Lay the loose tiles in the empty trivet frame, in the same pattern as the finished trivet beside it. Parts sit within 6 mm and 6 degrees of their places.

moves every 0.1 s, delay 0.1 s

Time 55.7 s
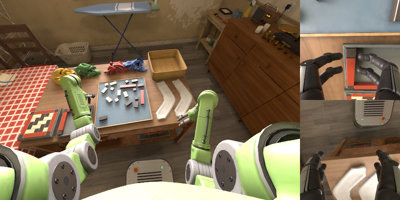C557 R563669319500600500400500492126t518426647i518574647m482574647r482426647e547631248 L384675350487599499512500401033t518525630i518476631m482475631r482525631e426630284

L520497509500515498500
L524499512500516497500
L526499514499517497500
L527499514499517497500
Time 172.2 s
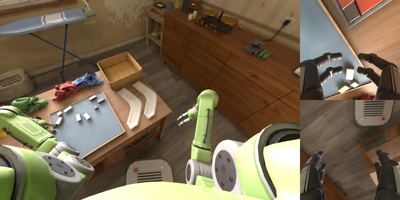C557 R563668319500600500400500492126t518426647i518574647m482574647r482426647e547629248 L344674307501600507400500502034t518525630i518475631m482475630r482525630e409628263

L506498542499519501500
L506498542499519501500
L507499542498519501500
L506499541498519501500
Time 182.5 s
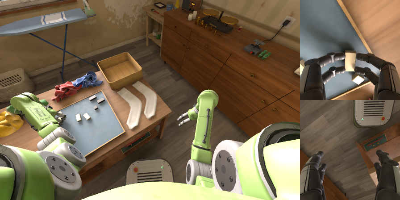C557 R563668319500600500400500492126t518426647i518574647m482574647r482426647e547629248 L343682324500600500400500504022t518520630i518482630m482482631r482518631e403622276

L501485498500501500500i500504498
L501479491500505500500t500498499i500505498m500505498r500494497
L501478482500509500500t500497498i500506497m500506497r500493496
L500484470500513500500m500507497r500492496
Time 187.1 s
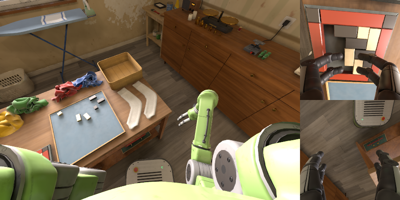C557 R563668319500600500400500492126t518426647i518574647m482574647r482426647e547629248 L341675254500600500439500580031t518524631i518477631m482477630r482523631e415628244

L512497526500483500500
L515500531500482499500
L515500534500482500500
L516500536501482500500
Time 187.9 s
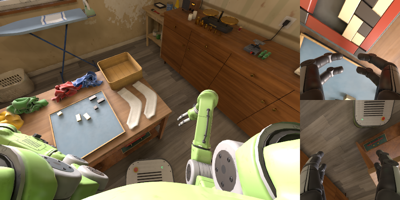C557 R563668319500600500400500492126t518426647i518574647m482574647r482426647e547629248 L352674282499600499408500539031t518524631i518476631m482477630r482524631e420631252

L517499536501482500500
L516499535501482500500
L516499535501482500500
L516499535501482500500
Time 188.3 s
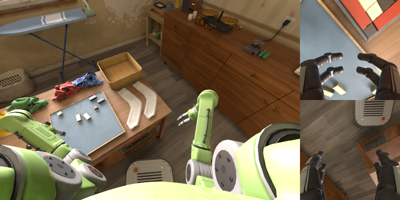C557 R563668319500600500400500492126t518426647i518574647m482574647r482426647e547629248 L359674297500600500401500512031t518524631i518476631m482477630r482524631e421633257

L516499536501482500500
L516499535501481499500
L516499535501481499500
L516500535500482500500
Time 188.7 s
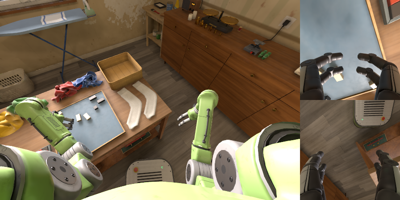C557 R563668319500600500400500492126t518426647i518574647m482574647r482426647e547629248 L366674313500600500401500485031t518524631i518476631m482477630r482524631e421633263

L516501534500482500500
L514503530501482500500
L511506524501484500500
L508506516501488500500
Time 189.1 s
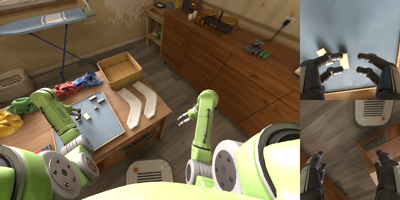C557 R563668319500600500400500492126t518426647i518574647m482574647r482426647e547629248 L372675327500600499409500459031t518524631i518476631m482477630r482524631e421632271

L505505510501491500500
hold
L501500500
hold
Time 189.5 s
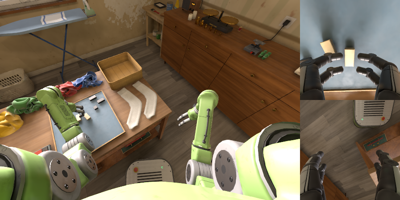C557 R563668319500600500400500492126t518426647i518574647m482574647r482426647e547629248 L373677331500600500414500450031t518524631i518476631m482477630r482524631e421632273

hold
hold
L502504499
L503509499500499501500t500499500i500501500r500499500
L502509499m500501500
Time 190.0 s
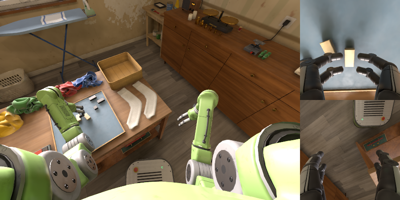C557 R563668319500600500400500492126t518426647i518574647m482574647r482426647e547629248 L373678331500600500413500450031t518524631i518476631m482477630r482524631e421633273

L501506499t500497500i500503500m500502500r500497500
L501504499t500495500i500505500m500505500r500495500
L501502499i500505500r500495500
Lt500497500i500505500m500505500r500495500
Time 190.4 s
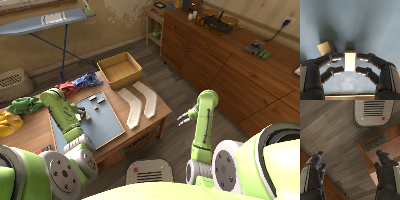C557 R563668319500600500400500492126t518426647i518574647m482574647r482426647e547629248 L374682331500600500414500449026t518521631i518479631m482479630r482521631e422634272

Lt500502500i500502500m500505500r500498500
Lt500501499i500503499m500502499r500498499
L500500499t500498498i500505497m500504497r500495497
hold
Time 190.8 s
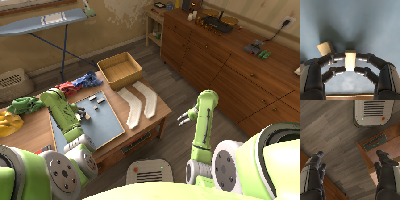C557 R563668319500600500400500492126t518426647i518574647m482574647r482426647e547629248 L374681331499600500414500449022t518520631i518482631m482482631r482519631e422634272

L500499499t500498499m500504498
L500493499t500498499i500505498m500505498r500494497
L500486499t500497499i500506497m500506497r500493497
L499480494501504500500i500507497m500507497r500492497
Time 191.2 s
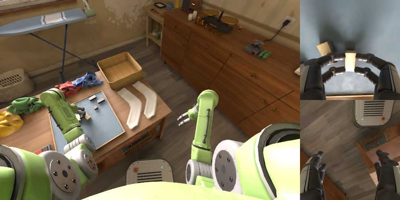C557 R563668319500600500400500492126t518426647i518574647m482574647r482426647e547629248 L374681330500600500414499449021t518519630i518483630m482482630r482518630e422634272

L496478487500509500500t500496498i500508496m500508496r500491496
L492484478500514500500i500509496
L489492471500517500500r500490495
L487497465499518500500i500508496
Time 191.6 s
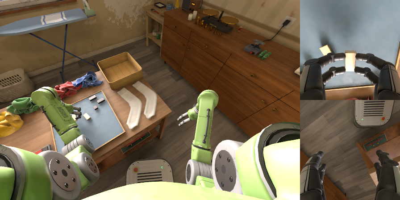C557 R563668319500600500400500492126t518426647i518574647m482574647r482426647e547629248 L372673325499600501408500460020t518519630i518483630m482482630r482519631e421632270

L486499461499518500500
L485500459500518500500
L485499459500519500500
L485499459499519500500
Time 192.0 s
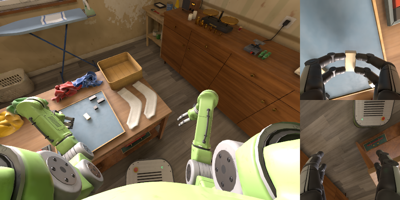C557 R563668319500600500400500492126t518426647i518574647m482574647r482426647e547629248 L366673310500600501401500486020t518519630i518483630m482482630r482518631e422633262

L485500459499518500500
L485500459499518500500
L484499459499519500500
L484499459499519500500
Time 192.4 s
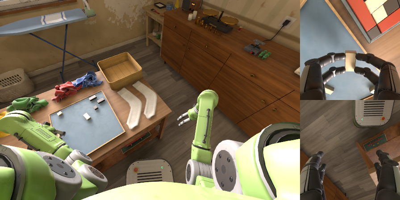C557 R563668319500600500400500492126t518426647i518574647m482574647r482426647e547629248 L359673292500600501401500513020t518519630i518483630m482482630r482518630e423633255

L485499458500518501500e498499488
L486499459500518501500e497501488
L485499459500518500500
L484499459499519500500
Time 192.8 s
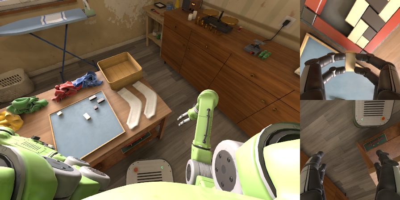C557 R563668319500600500400500492126t518426647i518574647m482574647r482426647e547629248 L352672275500600501408500540020t518519630i518483630m482482630r482518630e422632250

L485499459499519501500
L485499459499518501500
L486499460500518500500
L487500464500518500500
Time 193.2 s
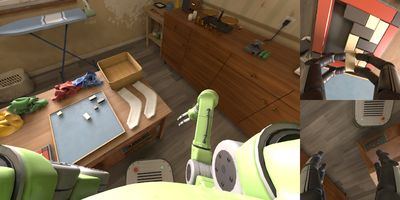C557 R563668319500600500400500492126t518426647i518574647m482574647r482426647e547629248 L346673257500600501423500563020t518519630i518483630m482482630r482518630e419630245

L490501471500516501500
L493501479499513501500
L496500487499509501500
L498499494499505500500
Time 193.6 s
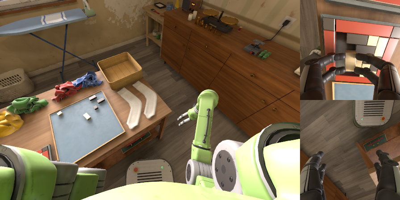C557 R563668319500600500400500492126t518426647i518574647m482574647r482426647e547629248 L341673245500600501440500580020t518519630i518483630m482482630r482518630e415628242

hold
hold
hold
hold
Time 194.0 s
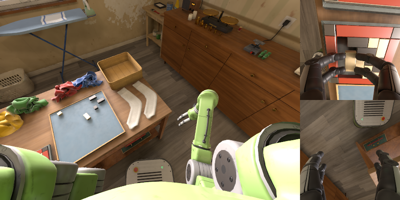C557 R563668319500600500400500492126t518426647i518574647m482574647r482426647e547629248 L340673243501600500444500583020t518519630i518483630m482482630r482518630e415627241

hold
Lt500495497m500508497
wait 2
L500500499
L499502499
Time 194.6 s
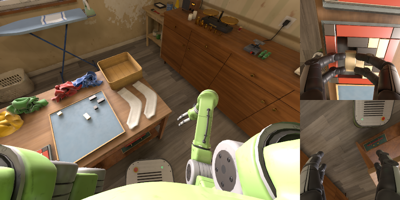C557 R563668319500600500400500492126t518426647i518574647m482574647r482426647e547629248 L340673243501600500443500582020t518519630i518483630m482482630r482517630e415627241

L499503499
L500503499
L500504500
L501505500
